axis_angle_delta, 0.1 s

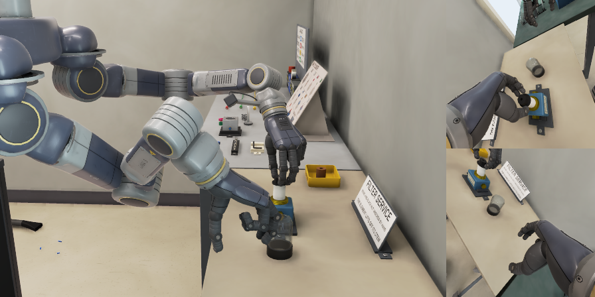R 442 -199 123, 1 1 -100, 93 38 1, 66, tips 15 6 124, 24 87 125, 6 88 125, -10 40 66, -22 39 60. L 546 113 120, 0 0 -100, -36 93 0, 31, tips 15 -24 124, 24 -70 126, 6 -70 126, -10 -43 59, -22 -40 54. Base. Camera 401 -906 491, 2 96 -28, 100 -2 -1

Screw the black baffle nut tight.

right position: 0.0 0.0 0.0; gripper: 6.6; thumb: 0.0 0.0 0.0; index: 0.0 0.0 0.0; middle: 0.0 0.0 0.0; ring: 0.0 0.0 0.0; little: 0.0 -0.1 -0.1
left position: 0.0 0.0 0.0; rotation: 0.00 0.01 1.00 21.9; gripper: 3.1; thumb: 0.0 0.1 0.0; index: 0.0 0.0 0.0; middle: 0.1 0.0 -0.1; ring: 0.0 0.2 0.3; little: 0.1 0.1 0.4
base: 0.0 0.0 0.0
